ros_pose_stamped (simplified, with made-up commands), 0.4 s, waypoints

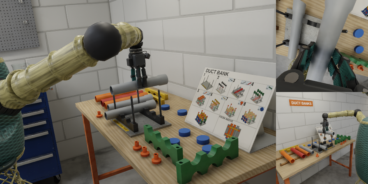R 626 -451 234, 0 -1 -100, -41 -91 0, 47. Base. Camera -336 -1294 526, 72 64 -25, 64 -76 -10
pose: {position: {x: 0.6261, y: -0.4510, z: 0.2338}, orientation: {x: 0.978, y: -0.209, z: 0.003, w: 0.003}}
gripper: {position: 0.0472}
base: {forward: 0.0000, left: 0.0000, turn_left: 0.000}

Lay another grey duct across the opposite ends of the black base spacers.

pose: {position: {x: 0.6279, y: -0.4500, z: 0.1208}, orientation: {x: 0.978, y: -0.209, z: 0.003, w: 0.003}}
gripper: {position: 0.0384}
